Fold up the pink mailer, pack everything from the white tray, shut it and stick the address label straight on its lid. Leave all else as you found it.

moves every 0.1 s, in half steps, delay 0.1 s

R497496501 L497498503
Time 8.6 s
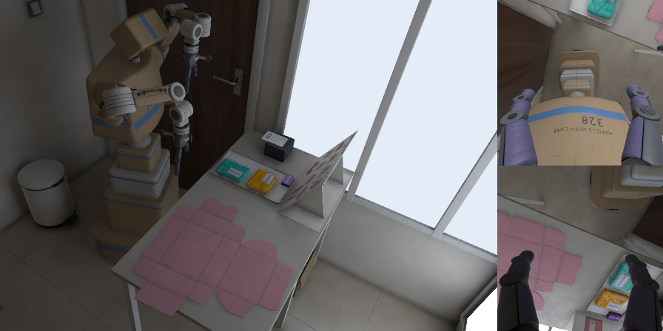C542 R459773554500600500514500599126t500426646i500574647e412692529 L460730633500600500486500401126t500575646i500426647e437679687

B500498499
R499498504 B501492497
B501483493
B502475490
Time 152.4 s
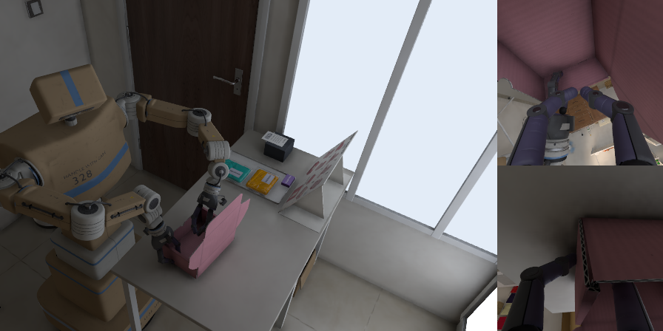C542 R462821468535592486554492584002t500490643i500509644e405738441 L482794480476572435576472441000t500507646i500490647e473743576

L492500474480452540500i500502499
L491502472482452540500t500490495i500514493
L485506463484460535500t500486493i500520490
L479512455487468527500t500493497i500509496
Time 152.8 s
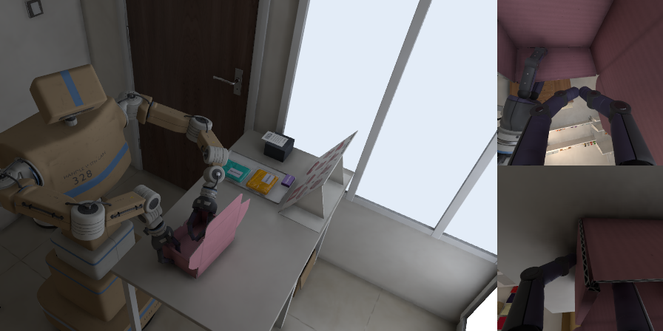C542 R462821468535592486554492584002t500490643i500509644e405738441 L481795474483556419596492474000t500505646i500493646e472757581

L473520449491482514500t500497499i500505498
L470528446t500498499i500504498
L475530460
L487528483
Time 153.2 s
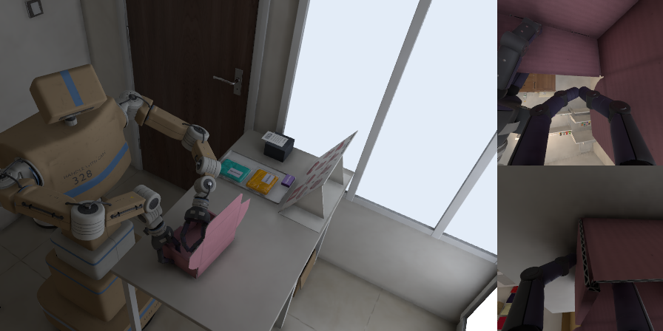C542 R462821468535592486554492584002t500490643i500509644e405738441 L476800463487550415599500485000t500505646i500492647e468764575

L495520496500498500500
L496510501
Rt500527482i500467480 Lt500493496i500512494
Lt500481489i500528483
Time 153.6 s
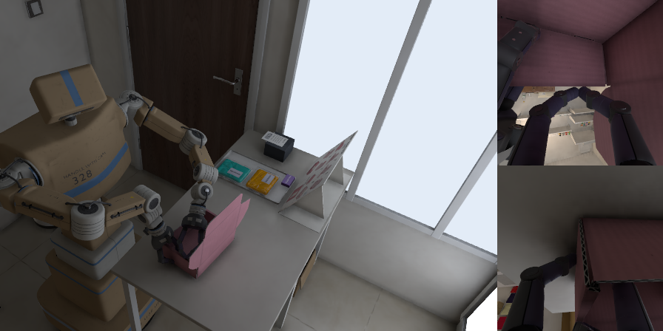C542 R462821468535592486554492584002t500490643i500509644e405738441 L476803461488550414599500486000t500505646i500492646e467766574

Lt500472479i500540468
L495506503t500471479i500540467
L495506503t500477484i500534475
Lt500484489i500526483
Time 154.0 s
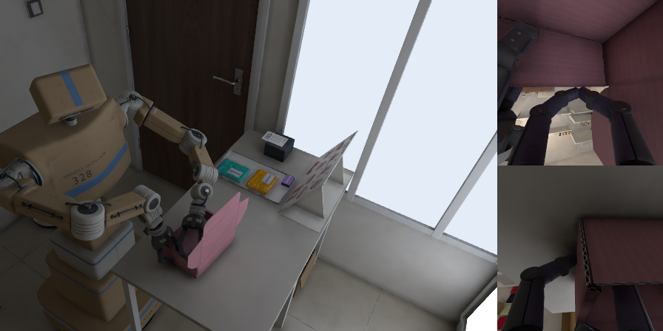C542 R462821468535592486554492584002t500490642i500509644e405738441 L476803461488550414599500486000t500503644i500494645e467766574

Rt500523485i500471483 Lt500490493i500517490
Rt500518490i500478490 Lt500497497i500508496
Rt500513493i500487495 Lt500503500i500498500
Rt500509496i500492498
Rt500507497i500495499 Lt500496497i500508496
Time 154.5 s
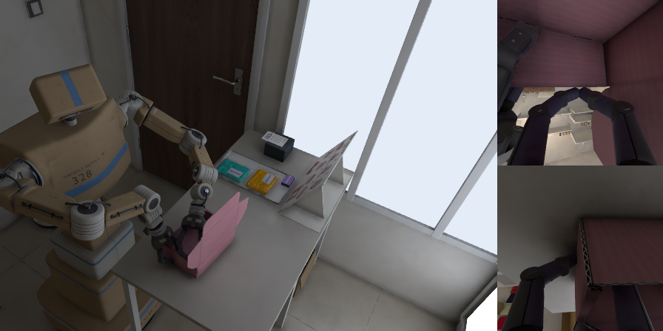C542 R462821468535592486554492584004t500490643i500510645e405738441 L475803461487550414599500486000t500506643i500492645e467766574

Rt500505498i500496499 Lt500484490i500525484
Rt500504498i500497499 Lt500475481i500537469
Rt500502499i500498499 Lt500476482i500534471
Rt500501500i500499500 L496506505t500482487i500527480
Rt500504500i500497500 L496512505t500513504i500490505
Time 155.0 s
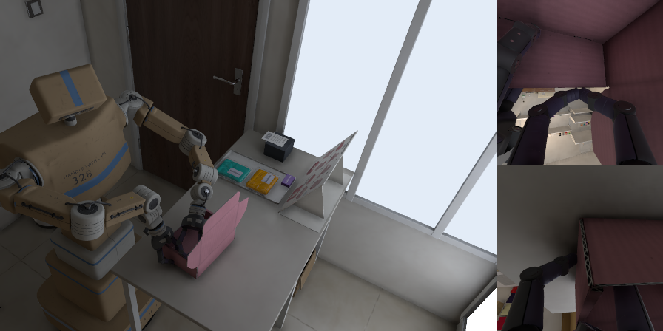C542 R462821468535592486554492584006t500490643i500512645e405738441 L476803461488550414599500486000t500504641i500494643e467766574

Rt500503500i500498500 L498520506i500490505
Ri500497499 L498526506t500514505i500490505
Rt500504499i500496499 L501530504i500496502
Lt500511505i500500501
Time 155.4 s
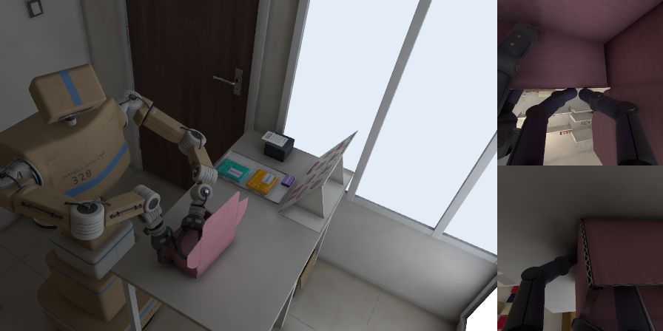C542 R462821468535592485554492584006t500490644i500512646e405738441 L475804461487548413599499485003t500506640i500487647e467767574

Lt500514505i500499499
Rt500503499 Lt500502501i500518491
Lt500490494i500534477
Lt500482490i500542468
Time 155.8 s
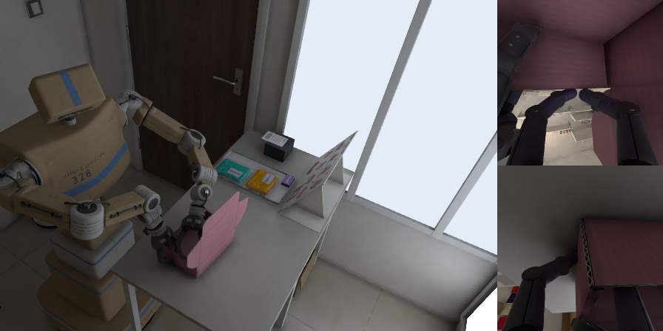C542 R462821468535592486554492584005t500490644i500512646e405738441 L476804461488548413599499485000t500506639i500495643e467767574

Lt500483491i500534474
Li500534475
hold
Rt500507497i500491497 L497524508t500485492i500533476
Rt500517491i500476488 L499514510t500498500i500518489
Rt500526483i500462475 L500500513t500522507i500486503
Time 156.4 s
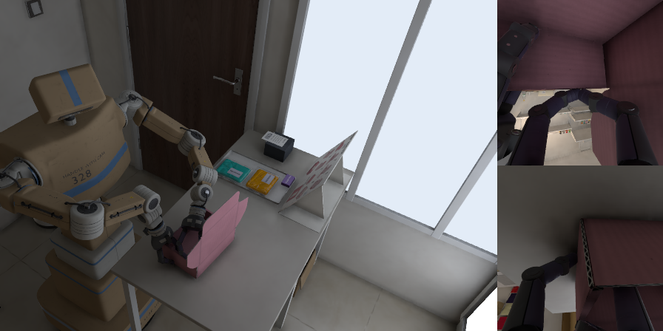C542 R462821468535592486554492584005t500490644i500512646e405738441 L476804461487548413599500486000t500505639i500495643e467766574

Rt500527482i500460472 L503480522t500537507i500464504
Rt500527482i500459471 L508462534t500535507i500462504
R496498501t500526483 L510450552501502496500t500523502i500467502
R494498500500502500500 L508456566503506492500t500508500i500486500
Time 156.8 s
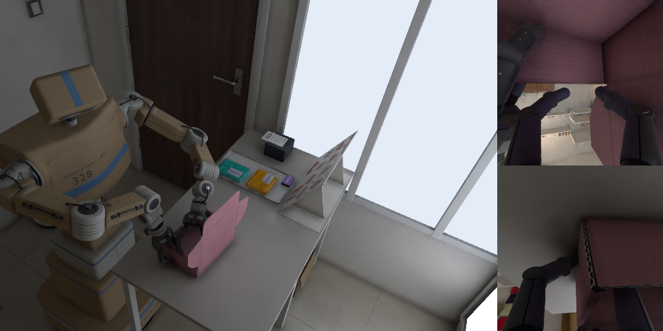C542 R462821468535592486554492584002t500493642i500511646e405738441 L477799466488550415599500486057t500538646i500465647e470763580

R489498501 L501462574506514481500i500496500
R487498500 L489468577510522470500i500501500
R483498501 L480472578514528458500
R481498500500502500500 L473472580515534450500
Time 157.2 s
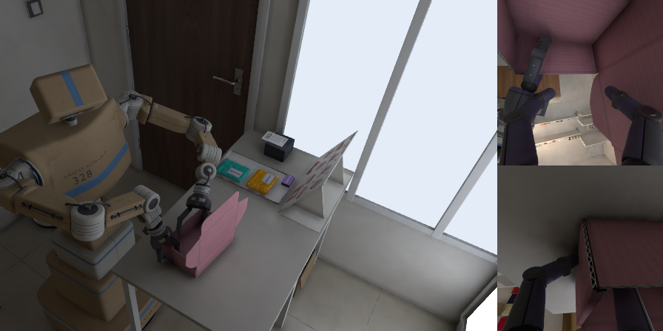C542 R461821468535592486555492583002t500493642i500511646e404738440 L477792482488557418596484475069t500543646i500457647e473756593

R479496499e500490500 L471472579515536448500
R479496499e500484500 L474476578517534449500
R481498500e500486500 L480478578519536449500e503442541
R481498500500502500500e500490500 L493480578518538451500e500444538
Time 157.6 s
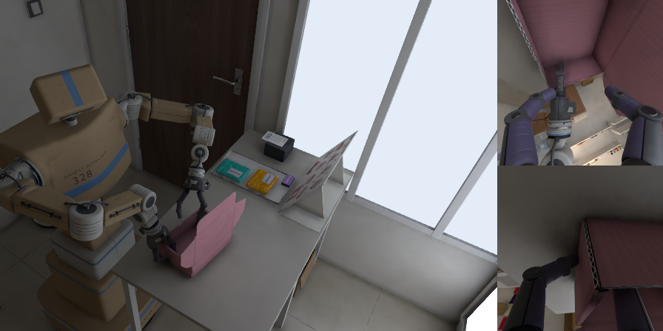C542 R457821469535592485555492583002t500493642i500511646e404735439 L472788499494569428575455451069t500543646i500457647e474746604

R480498502e502490501 L513482574520540454500e497456527
R480496502e499492504 L529486571522542454500e497460522
R481496500e499488504 L539488568522542459500
R479498499499502502500e500490500 L544490570523544461500e494456519
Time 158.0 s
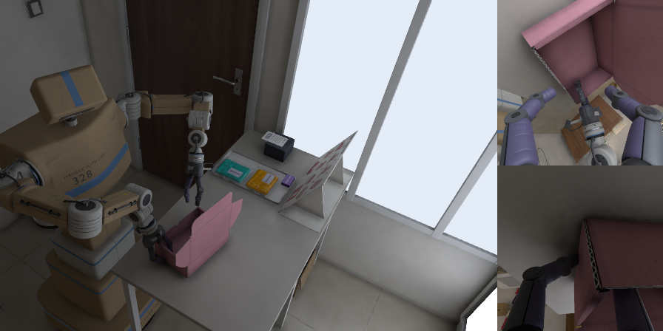C542 R454821469535592485556492582002t500493642i500511646e404733439 L477785515500579439539444427069t500543646i500458647e472737610

R481498500e500494500 L545492568523546463500e490446518
R480498502 L549492563523546463500e491446514
R480498502 L554498554524546466500e494450498
R479498499500502500500 L561506546525548468500e497452482
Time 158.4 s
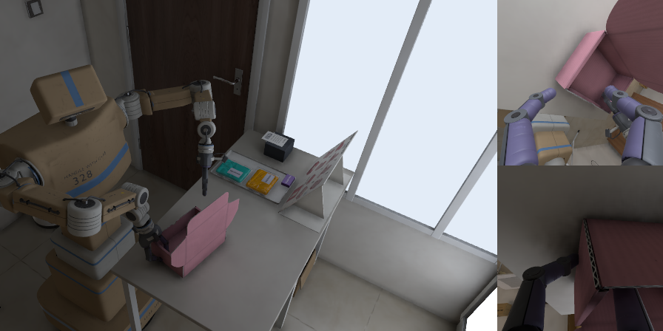C542 R450821469535593485557492582002t500493642i500511646e404732439 L488784529504587452497452412069t500543646i500458647e470726614

R481498500 L566512535527550471500e503460467
R481498500e501490503 L573516529527550471500
R480496502e501486504 L572518524527548471500
R480496502500502500500e501486504 L564518522523544474500e505482453
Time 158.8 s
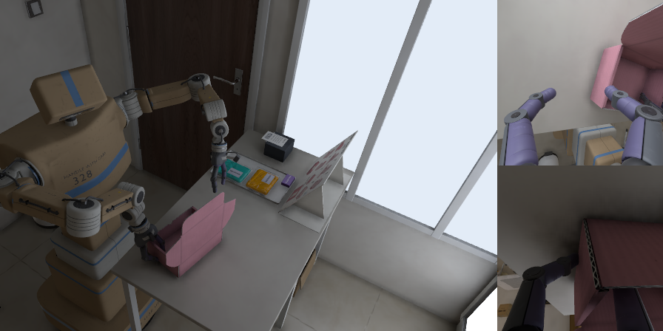C542 R446821469535592484558492581002t500493642i500511646e403730439 L503788537508594466457472414069t500543646i500458647e471720606

R485498499 L546512515517534480500e502482463
R492496499 L529504508511522487500e501484473
L511502504e501494484
R496498501 L502500501501502496500e503502492
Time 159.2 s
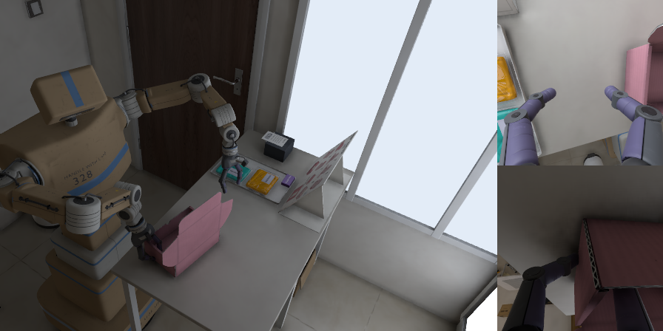C542 R444821470535592484559492581002t500493642i500511646e403729439 L512791540513596474437488423069t500543646i500458647e471716601

L496498499
hold
hold
hold
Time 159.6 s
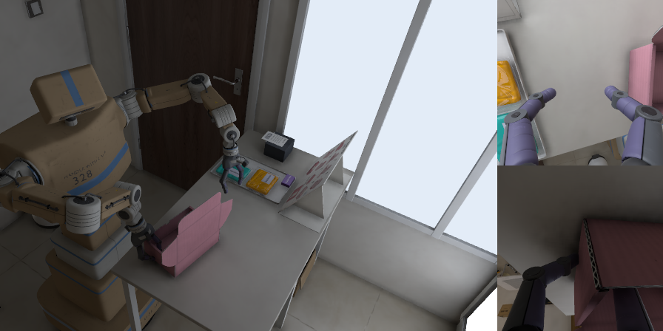C542 R444821470535592484558492581002t500493642i500511646e403729439 L513791540513596474437488423069t500543646i500458647e471717602

R496496499
R494496498t500525484i500458470
hold
R496498499
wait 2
B502503502
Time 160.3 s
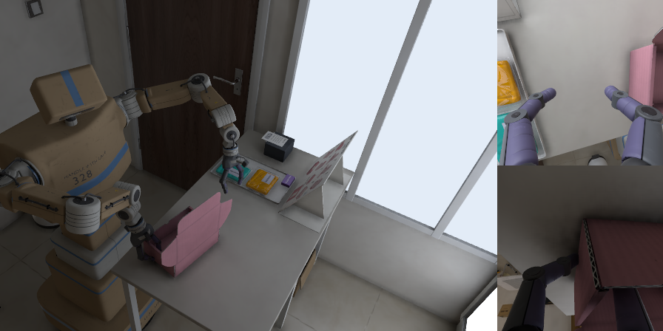C542 R444821469535592484558492581002t500493642i500511646e403729439 L513791540513596474437488423069t500543646i500458647e471717602

B507512507
B515524514
B522535520
B527544525
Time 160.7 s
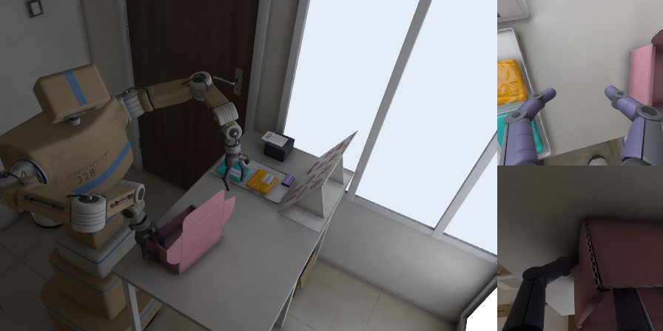C542 R452821475535592485556492582002t500493642i500511646e416729446 L519790548515596475439489422069t500543646i500458647e478717611

L501500504500500500500 B530549528
B531551530
B530549529
B526541524
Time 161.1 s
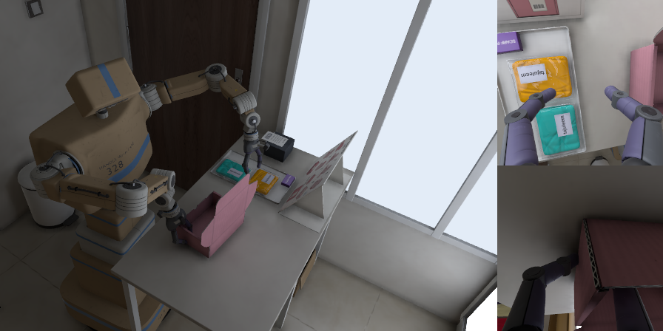C542 R478821497536593488549492587002t500493642i500511646e444729463 L539791575516596476446489417069t500543646i500458647e492717633

B520532519
B513521513
hold
L494496498
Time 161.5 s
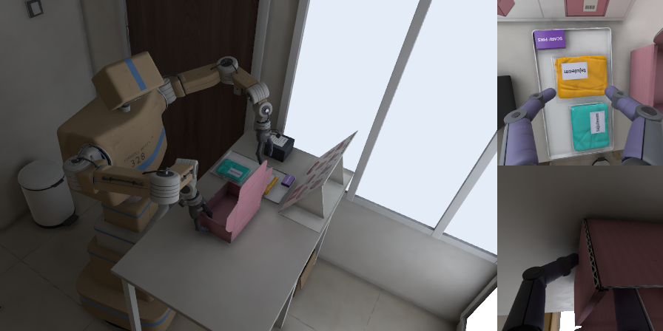C542 R492821509537592490545492589002t500493642i500511646e456729472 L548791590518596477450489414069t500543646i500458647e498716644

hold
hold
hold
hold
